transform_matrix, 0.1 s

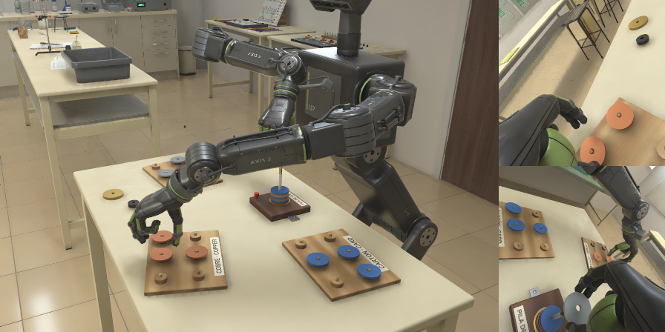R 303 115 155, 3 2 -100, 77 64 3, 42, tips 15 18 125, 24 74 126, 6 74 125, -10 40 64, -21 39 58. L 662 212 59, 1 -3 -100, -76 64 -3, 55, tips 15 -12 125, 23 -82 126, 7 -82 126, -10 -40 66, -21 -39 59. Base. Camera 907 1089 605, -43 -81 -39, -89 46 0
right matrix: -0.637 0.771 0.025 0.303 0.771 0.636 0.020 0.115 -0.001 0.033 -0.999 0.155; gripper: 0.042; thumb: 0.015 0.018 0.125; index: 0.024 0.074 0.126; middle: 0.006 0.074 0.125; ring: -0.010 0.040 0.064; little: -0.021 0.039 0.058
left matrix: -0.645 -0.764 0.011 0.662 -0.764 0.645 -0.035 0.212 0.019 -0.031 -0.999 0.059; gripper: 0.055; thumb: 0.015 -0.012 0.125; index: 0.023 -0.082 0.126; middle: 0.007 -0.082 0.126; ring: -0.010 -0.040 0.066; little: -0.021 -0.039 0.059
base: 0.000 0.000 0.000

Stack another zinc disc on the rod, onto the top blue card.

right matrix: -0.637 0.771 0.025 0.303 0.771 0.636 0.021 0.116 0.000 0.033 -0.999 0.148; gripper: 0.038; thumb: 0.015 0.020 0.125; index: 0.024 0.073 0.125; middle: 0.006 0.073 0.126; little: -0.021 0.039 0.057
left index: 0.023 -0.082 0.125; middle: 0.007 -0.081 0.125; ring: -0.011 -0.040 0.066
